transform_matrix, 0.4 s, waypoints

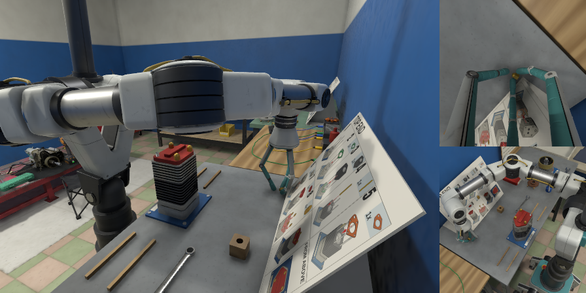R 543 179 12, 0 0 -100, 99 11 0, 19, tips 0 -16 199, 14 8 199, -14 8 199. Camera 611 -451 392, -37 86 -36, 92 39 -2
matrix: -0.113 0.994 0.001 0.543 0.994 0.113 -0.002 0.179 -0.002 0.001 -1.000 0.012; gripper: 0.019; thumb: 0.000 -0.016 0.199; index: 0.014 0.008 0.199; middle: -0.014 0.008 0.199

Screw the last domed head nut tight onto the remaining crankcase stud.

matrix: -0.103 0.995 0.002 0.543 0.995 0.103 0.000 0.179 0.000 0.002 -1.000 0.011; gripper: 0.000; thumb: 0.000 -0.010 0.198; index: 0.008 0.004 0.197; middle: -0.008 0.004 0.198
